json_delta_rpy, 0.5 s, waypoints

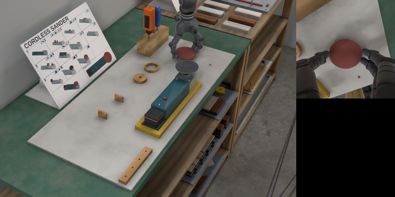R 601 -548 45, -1 -1 -100, -76 -66 1, 94, tips 0 -60 177, 15 56 178, -15 57 178. Base. Camera 438 1167 1158, 15 -76 -63, -98 -19 0

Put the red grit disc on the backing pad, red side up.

{"arm": {"position": {"x": -4.4, "y": 27.5, "z": 95.6}, "rotation": {"roll": 0.0, "pitch": 0.1, "yaw": 0.0}, "grip": 0.52, "thumb": {"thumb_x": 0.0, "thumb_y": 7.1, "thumb_z": 0.2}, "index": {"index_x": 0.0, "index_y": -4.4, "index_z": -0.2}, "middle": {"middle_x": 0.0, "middle_y": -6.9, "middle_z": 0.0}}}
